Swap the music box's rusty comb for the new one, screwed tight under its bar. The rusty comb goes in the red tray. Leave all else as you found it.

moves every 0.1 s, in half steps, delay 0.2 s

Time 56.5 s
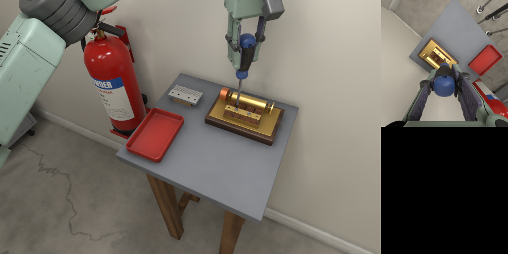C551 R522583364500600500400500498031e438555364

R498502499500600500500
R500504500500574500500
R501508498500540500500
R501512498
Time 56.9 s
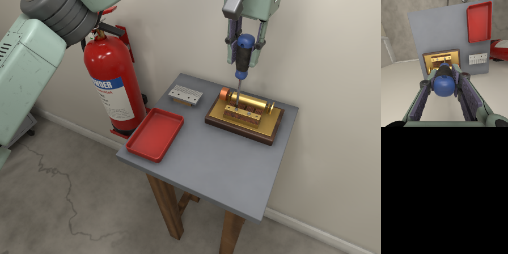C551 R521583364500600500422500563031e438556364

R500510500
hold
hold
R501506503500452500500
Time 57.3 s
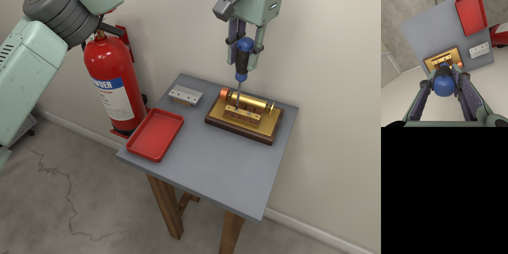C551 R522585363500600500435500576031e438557365

R501506503500404500500
R501506503498382499500
R501506503498380499500
R499506502500382500500
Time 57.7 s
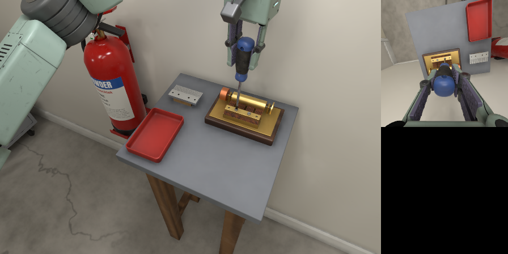C551 R522585364500600500414500552031e437556364

R499506502499378502500
R499506502500380500500
R499506502498378499500
R499506502498380499500
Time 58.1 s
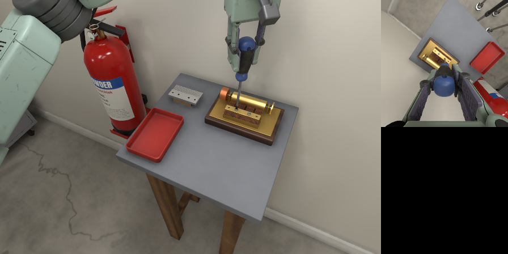C551 R521584364500600500405500470031e436553364

R500506500499378502500
R498506499499380502500
R498506499500382500500
R498506499498378499500
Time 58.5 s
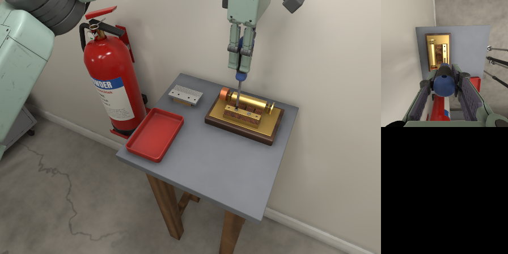C551 R521584364500600500462500408031e434549363

R498506499499380502500e497492496
R501506498499380502500
R501506498499378502500e499498497
R501506498500378500500e500508504
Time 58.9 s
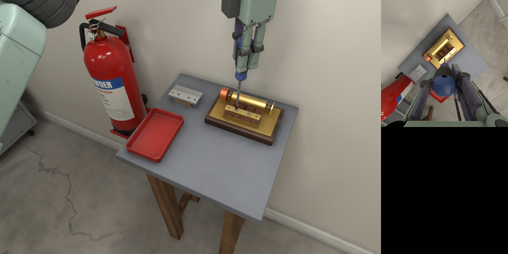C551 R521584364500600500553500415031e433545361

R501506498500382500500
R501506498498382499500e499504502
R501506498498380499500e499504502
R503506499498378499500
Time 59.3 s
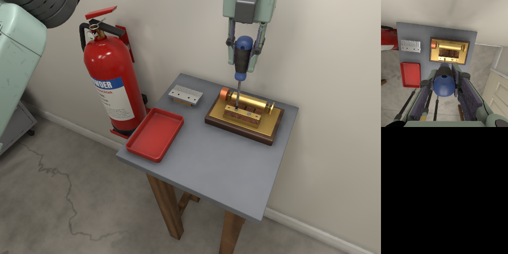C551 R521584364500600500599500484031e433545361

R503504499500388500500e504504502
R503496499500426500500
R500490500500478500500
R500488500498542499500
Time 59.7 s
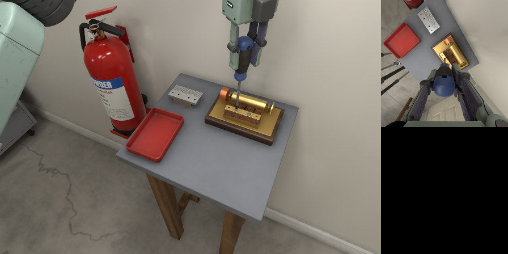C551 R521584363500600500584500555031e433545361

R498492499500594500500
R499500502500618500500
R499500502500624500500
R499500502500624500500
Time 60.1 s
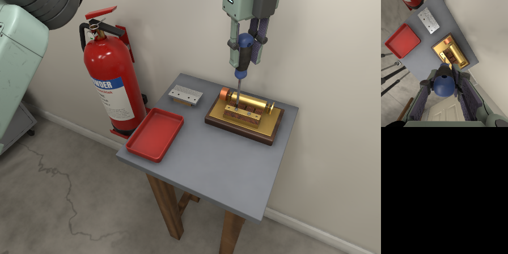C551 R521583363500600500593500536031e434546361

R499500502500622500500
R499500502500624500500
R501500503500624500500
R502500501501622498500
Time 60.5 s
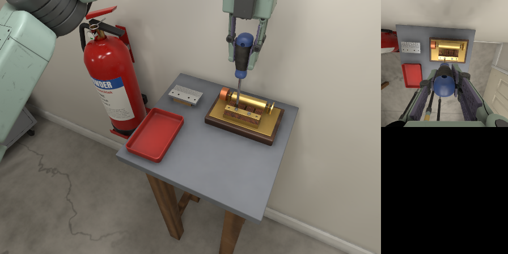C551 R521583364500600500586500449031e435550363

R502500501500622500500
R502500501500622500500
R502500501500624500500
R503500499500626500500e503502499
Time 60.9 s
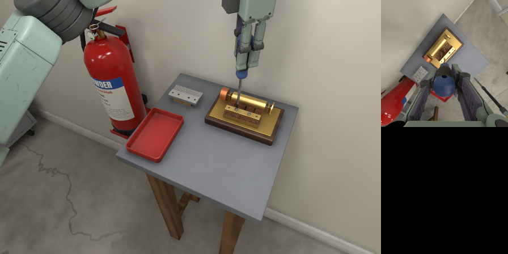C551 R521583364500600500504500400031e437554364

R502500501500626500500e499492497
R501498498500624500500
R500498500501626498500
R503500499500626500500e503504499
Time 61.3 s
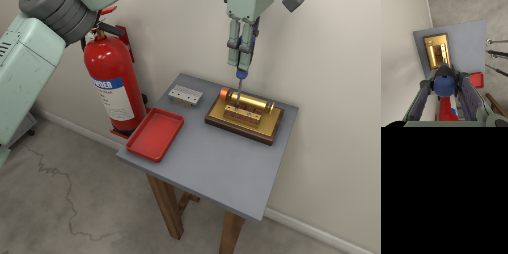C551 R521583364500600500424500435031e437554364

R501500498500622500500e499492497
R502498496500624500500
R500500500500618500500
R500502500500598500500
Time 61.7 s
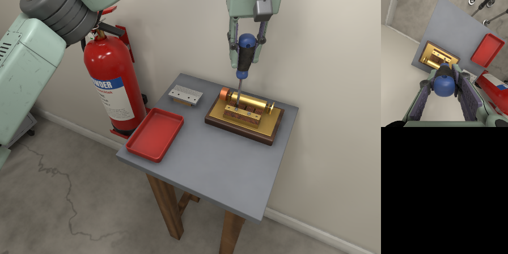C551 R522583364500600500400500508031e438555364

R501504498500572500500e498496499
R499508497500542500500
R498512499e491490500
R499510502
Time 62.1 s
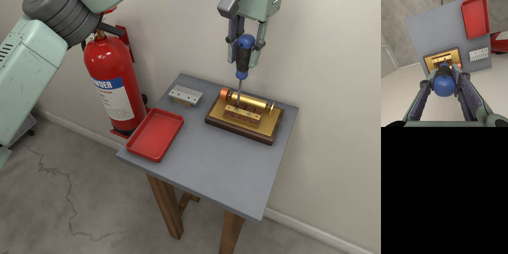C551 R522583364500600500433500574031e437555364

hold
hold
R502506501500452500500
R502506501500404500500
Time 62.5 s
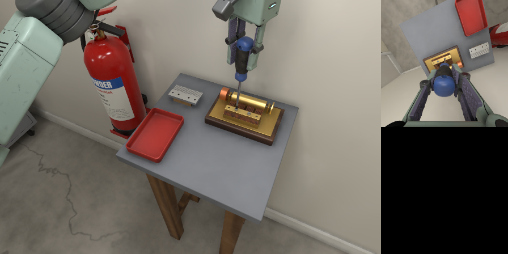C551 R521584364500600500435500576031e437554364

R501506503500382500500
R501506503500380500500
R499506502500380500500
R499506502500380500500
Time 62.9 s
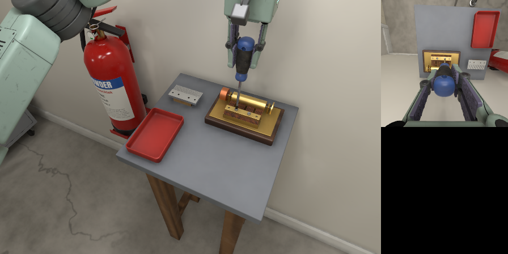C551 R522584364500600500402500522031e436551363

R499506502500380500500
R499506502498380499500
R499506502498378499500
R497506501500378500500
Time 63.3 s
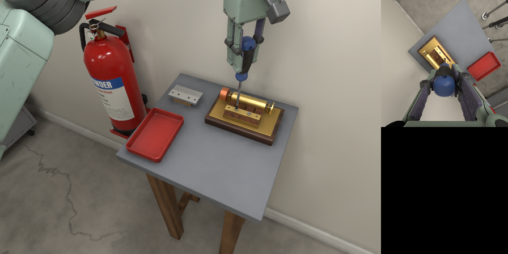C551 R521584364500600500419500441031e434547362

R498506499499378502500e498496499
R498506499499378502500
R500506500499382502500e502504501
R498506499500378500500e499504502
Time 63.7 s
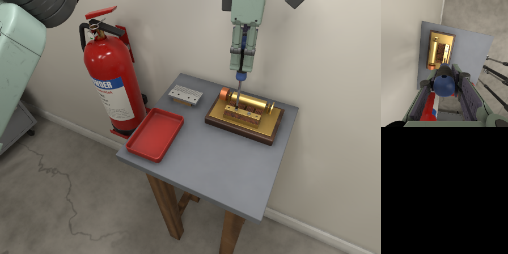C551 R521584364501600500492500400031e433545361

R499506497500380500500
R501506498498378499500e500506504
R501506498497378501500
R501506498497382501500e501504503
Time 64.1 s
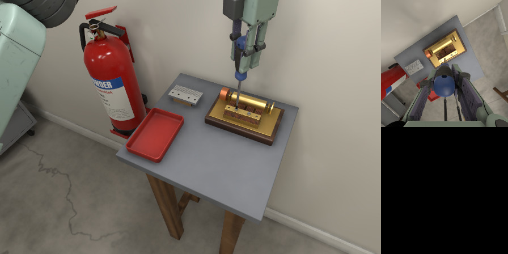C551 R521584364501600500570500429031e433545361

R501506498500378500500e501504503
R502506496500380500500
R503506499500382500500e502506501
R503504499500386500500
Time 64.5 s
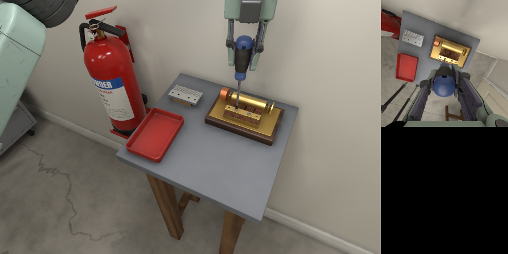C551 R521584363500600500600500506031e433544361

R502496501498426499500
R500490500498478499500
R500488500500544500500
R500492500502594501500
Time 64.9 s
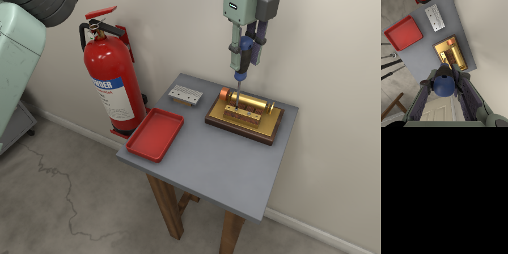C551 R521584363500600500578500563031e433544361

R500498500500616500500
R499500502500624500500
R498500504500624500500
R499500502500622500500
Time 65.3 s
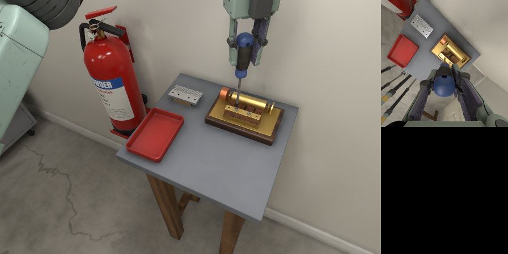C551 R521583363500600500600500503031e434548362

R499500502500624500500
R500500500500624500500
R502500501500622500500
R502500501500624500500
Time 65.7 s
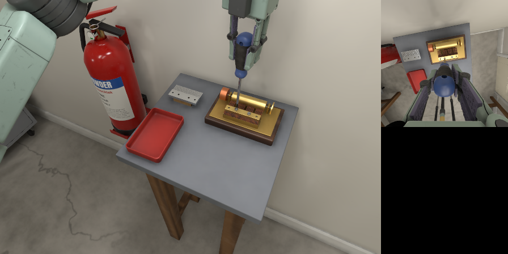C551 R521583364500600500564500423031e436551363

R502500501500622500500
R502500501500622500500
R502500501500624500500
R503500499500622500500e496496498
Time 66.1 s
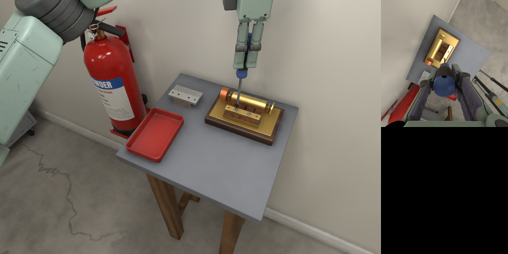C551 R521583364500600500481500402031e437555364

R502500501500626500500
R500498500501624498500
R501500498500624500500
R501500498500624500500e499492497
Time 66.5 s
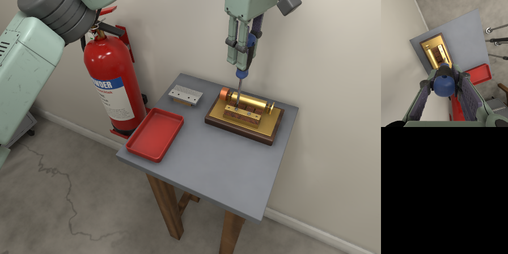C551 R521583364500600500417500444031e437554364

R502500496500624500500
R501498498500618500500
R500502500500600500500
R500504500500572500500
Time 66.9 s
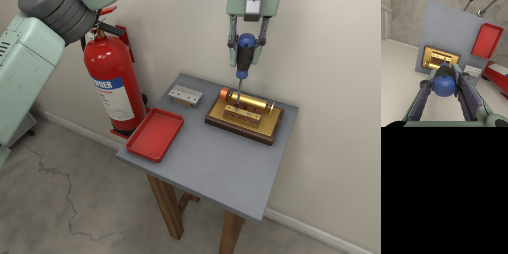C551 R522583364500600500404500529031e437554364

R498508499500542500500
R500512500
R500512500
hold
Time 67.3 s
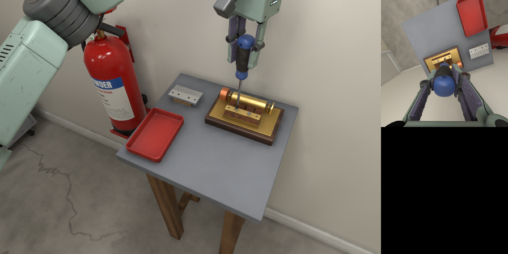C551 R522583364500600500434500575031e438557364

hold
hold
R502506501498452499500
R501506503500404500500
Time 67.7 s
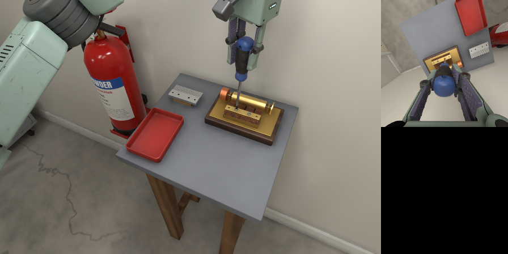C551 R521584364500600500435500576031e438557365

R501506503498382499500
R501506503498382499500
R499506502500380500500
R500506500500378500500
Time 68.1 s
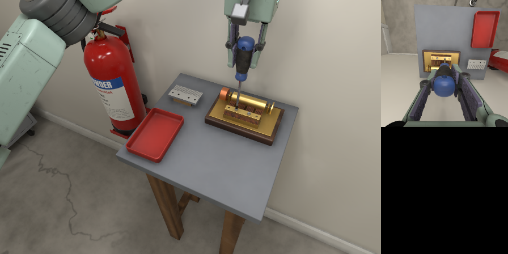C551 R521584364500600500405500532031e437555364

R499506502500378500500
R499506502498380499500
R499506502498380499500
R500506500500378500500
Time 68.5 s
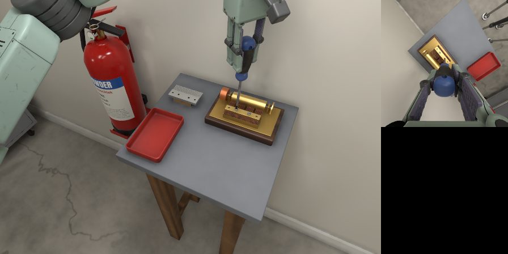C551 R521584364500600500419500441031e435551363

R500506500500378500500
R500506500500380500500
R498506499498378499500
R498506499500380500500
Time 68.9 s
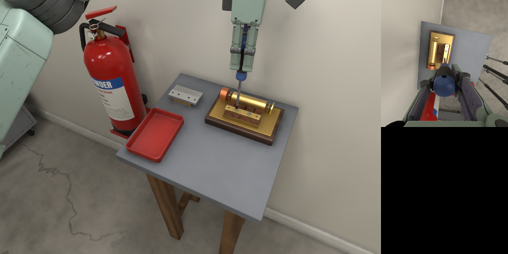C551 R521584364500600500492500400031e434547362

R501506498499380502500e499496497
R501506498499378502500e502504501
R501506498500378500500e500508504
R501506498498382499500
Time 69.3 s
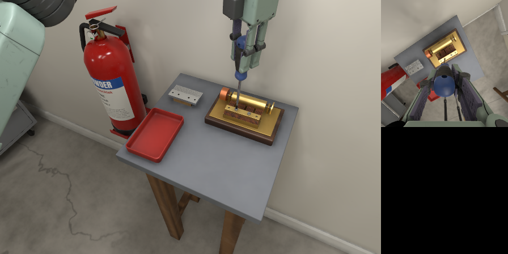C551 R521584364500600500562500421031e433545361

R501506498498380499500e499504502
R501506498500378500500e502504501
R503506499500380500500
R503504499498388499500e503506504
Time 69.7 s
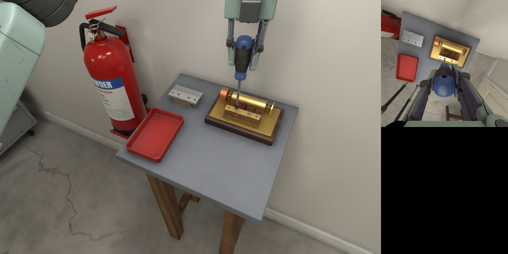C551 R521584363500600500600500506031e433545361

R503498499498426499500
R503490499500478500500
R500488500500542500500
R497492501500594500500
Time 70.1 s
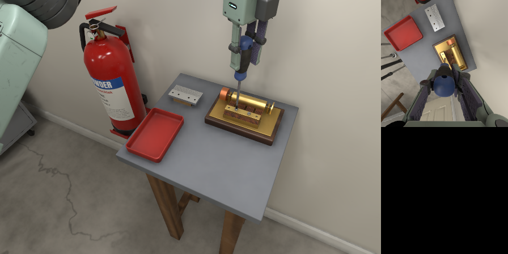C551 R521584363500600500578500563031e433546361

R499500502500618500500
R499500502500622500500
R500498500500626500500
R499500502500624500500
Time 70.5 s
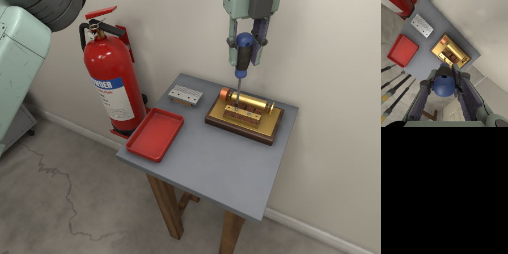C551 R521583364500600500599500515031e434548362

R499500502500626500500
R499500502500626500500
R501500503500622500500
R502500501500624500500
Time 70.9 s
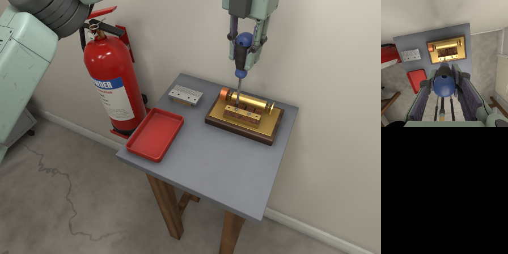C551 R521583364500600500572500431031e436551363

R502500501500626500500
R503500499500624500500
R503500499500624500500e501498498
R502500501500624500500
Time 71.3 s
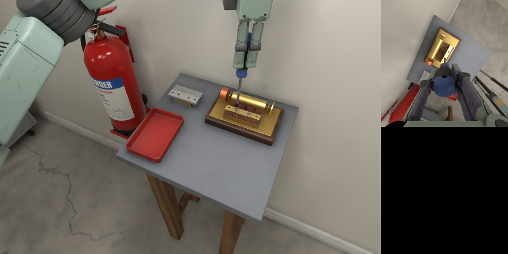C551 R521583364500600500481500402031e437555364

R500498500500624500500
R503500499500622500500
R503500499500624500500e495494497
R501498498500626500500e493488497
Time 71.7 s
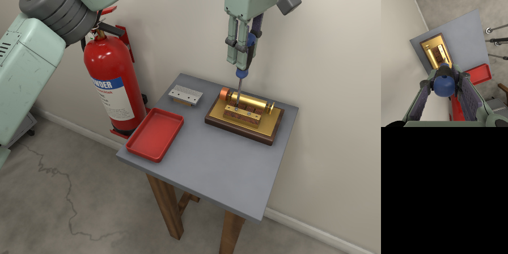C551 R521583364500600500417500444031e438555364

R498498499500624500500
R501500498500620500500
R501502498500602500500
R501504498500574500500e492490498
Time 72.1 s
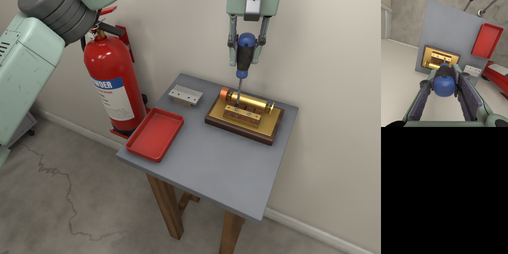C551 R522582364500600500404500529031e438555364

R498508499500540500500
R500512500
R500512500
hold
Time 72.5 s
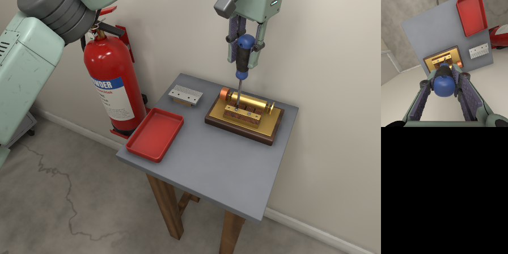C551 R522583364500600500434500575031e437554364

hold
hold
R502506501500454500500
R501506503500406500500
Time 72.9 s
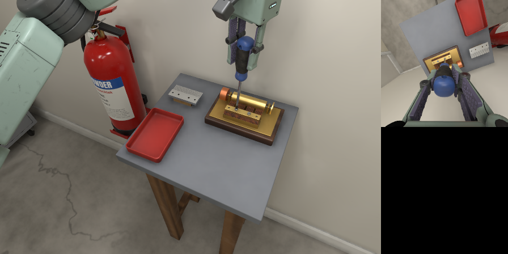C551 R522584364500600500435500576031e437555364

R501506503498380499500
R501506503498378499500
R499506502500382500500
R499506502500380500500
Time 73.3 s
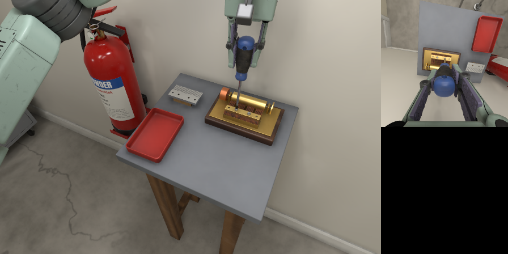C551 R521584364500600500402500522031e436553364

R499506502498378499500e492478494
R499506502498380499500
R499506502500380500500
R499506502500380500500
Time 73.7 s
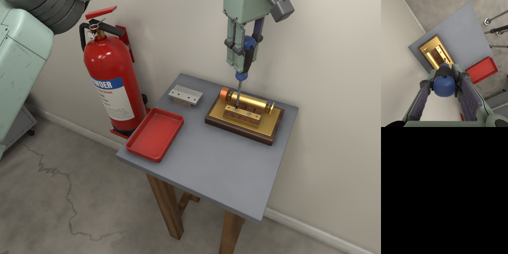C551 R521584364500600500420500440031e435549362

R500506500500378500500e498496499
R498506499500378500500
R498506499500380500500e499502502
R500506500498382499500e500506504
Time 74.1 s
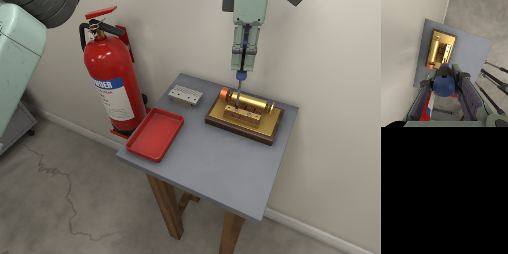C551 R521584364500600500493500400031e433545361

R500506500497380501500
R501506498497378501500e501504503
R502506496500380500500
R502506496500380500500e500502500
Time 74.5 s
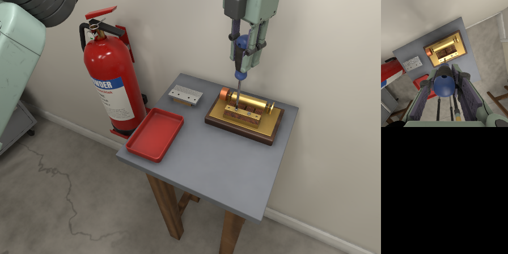C551 R521584364500600500570500429031e433545361

R501506498500378500500e501508503
R503506499498380499500
R503506499498380499500e501504503
R503504499500388500500e501506503
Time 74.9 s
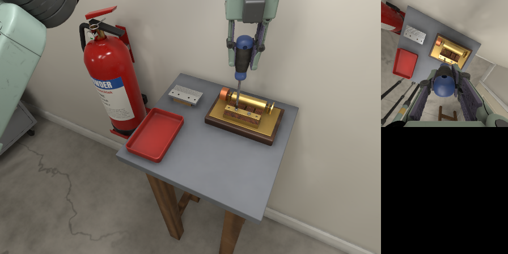C551 R521584363500600500599500517031e433545361

R503498499500428500500
R502490501498480499500
R500488500500544500500
R498492499500594500500
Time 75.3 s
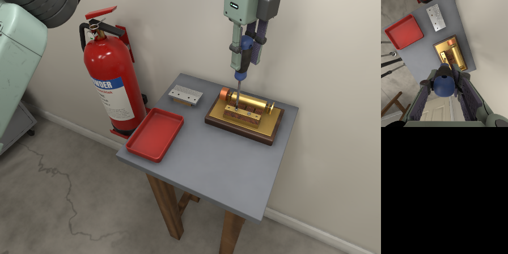C551 R521584363500600500577500564031e434545361

R499498502500616500500
R499500502500620500500
R499500502500624500500
R499500502500626500500
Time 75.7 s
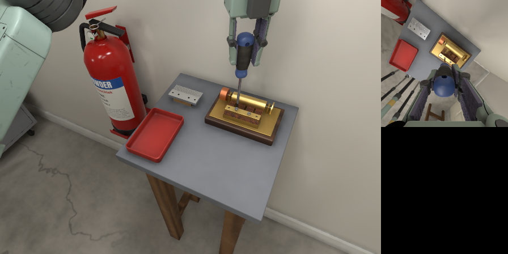C551 R521582364500600500600500504031e434547362

R499500502500626500500
R499500502500624500500
R502500501500624500500
R502500501500624500500
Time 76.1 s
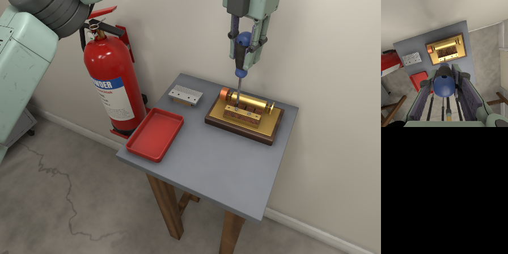C551 R521582364500600500556500417031e436552363

R502500501500622500500
R502500501500624500500
R503500499500624500500
R502500501500624500500e496496498
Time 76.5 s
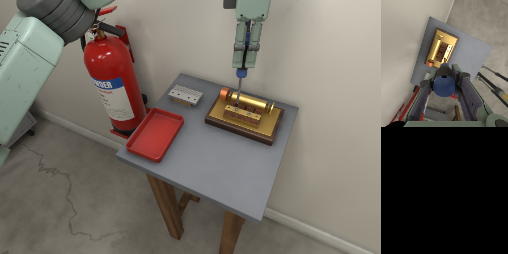C551 R521582364500600500470500405031e437555364

R500498500500622500500
R500498500500622500500
R503500499500622500500
R503502499500624500500e496492498
